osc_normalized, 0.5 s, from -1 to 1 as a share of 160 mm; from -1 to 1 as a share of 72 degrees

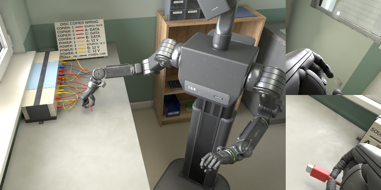R 223 -606 845, 18 27 -94, 87 -50 3, 0, tips 15 31 90, 16 43 91, 6 37 53, -8 34 48, -18 35 43. L 337 105 934, 83 -27 -49, -37 40 -84, 13, tips 14 -21 90, 14 -57 92, 5 -36 62, -8 -34 56, -18 -33 50. Base. Camera 975 225 1783, -67 -42 -62, -54 84 1

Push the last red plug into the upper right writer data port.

[-0.452, 0.321, -0.047, 0.095, 0.196, 0.064, 1.00, 0.000, 0.000, 0.000, 0.000, 0.000, 0.000, 0.000, 0.000, 0.000, -0.006, 0.005, -0.006, 0.000, 0.000, 0.000, -0.002, 0.000, 0.001, 0.000, 0.000, 0.000, 0.68, 0.000, 0.000, 0.000, 0.000, 0.000, 0.000, 0.000, 0.000, 0.000, 0.000, 0.000, 0.000, 0.000, 0.000, 0.000, 0.000, 0.000, 0.000]
